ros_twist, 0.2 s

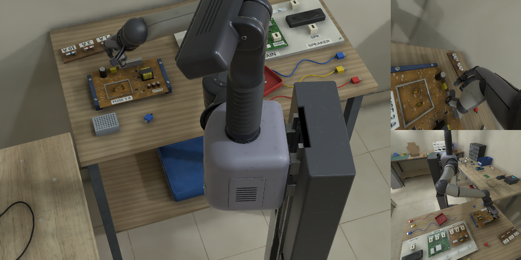R 358 -509 80, 0 0 -100, 68 -74 0, 5, tips 15 27 90, 15 52 92, 5 36 62, -9 34 55. Base. Camera 145 724 1365, 0 -61 -80, -100 3 -2

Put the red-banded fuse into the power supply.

twist: {linear: {x: 0.000, y: 0.000, z: 0.000}, angular: {x: 0.00, y: 0.00, z: 0.00}}
gripper: {position: 0.004}
thumb: {thumb_x: 0.000, thumb_y: 0.000, thumb_z: 0.000}
index: {index_x: 0.000, index_y: 0.000, index_z: 0.000}
middle: {middle_x: 0.000, middle_y: 0.000, middle_z: 0.000}
ring: {ring_x: 0.000, ring_y: 0.000, ring_z: 0.000}
cmd_vel: {linear: {x: 0.005, y: -0.005}, angular: {z: 0.12}}
